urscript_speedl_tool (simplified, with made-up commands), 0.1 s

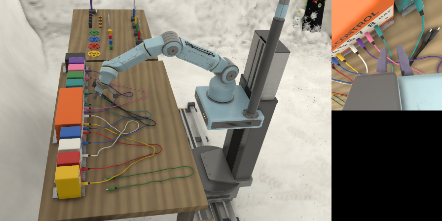R -297 1040 1411, -42 91 6, 16 1 99, 21. Base. Camera 1138, 4 62 79, 100 -7 0

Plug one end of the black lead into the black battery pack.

speedl(in_tool([-0.015, 0.096, -0.005, -0.26, 0.01, 0.58]), a=5)
rq_move(180)
set_base([0.000, 0.000, 0.00])
